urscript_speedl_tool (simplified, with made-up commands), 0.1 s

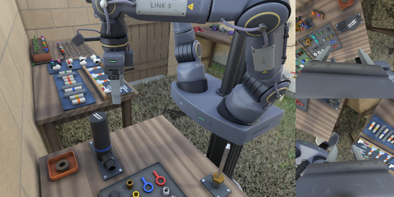R -145 174 758, 0 100 0, -88 0 47, 48. L -83 252 461, -1 100 0, -3 0 100, 90. Base. Camera 556, 0 52 85, 100 0 0

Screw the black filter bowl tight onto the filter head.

halt
